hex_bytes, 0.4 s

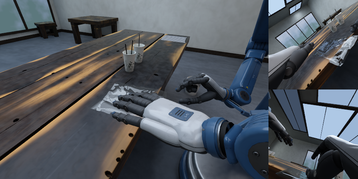R 220 352 460, -93 36 -7, -37 -91 19, 22, tips 21 36 176, 22 97 178, 9 62 105, -14 57 94, -31 55 84. L 65 341 243, -22 95 22, 65 31 -69, 42, tips 79 -147 106, 38 -204 137, 6 -218 144, -25 -206 138, -56 -171 126. Camera 1210, 1 58 82, 100 -2 0

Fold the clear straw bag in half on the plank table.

855652A2F76C7E07C8D6680080080080080080080080080080080080080080080062A87D763800800800B1A800800800800800800800800800800800800800800800
